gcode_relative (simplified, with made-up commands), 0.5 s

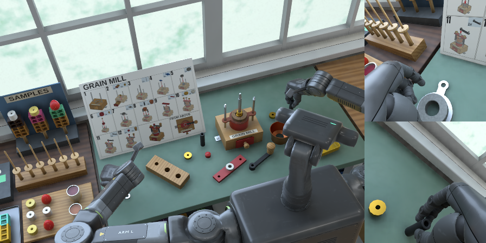R 588 -291 59, 1 4 -100, 100 9 1, 9, tips 15 33 124, 24 57 126, 7 59 125, -10 43 56, -22 42 51. L 460 413 45, 24 -18 -95, -61 -79 0, 51, tips 15 -2 124, 15 -92 125, 6 -43 74, -10 -41 66, -21 -40 59. Base. Camera -461 348 1387, 63 -12 -77, -27 -96 -7

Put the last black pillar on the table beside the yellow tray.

T1 G91 G1 X-0.7 Y0.2 Z0.1 A0.0 B0.0 C0.5 S14.9
T1 M100 (thumb) 0.3 -10.4 2.1
T1 M100 (index) 0.8 8.3 2.0
T1 M100 (middle) 0.1 4.7 0.9
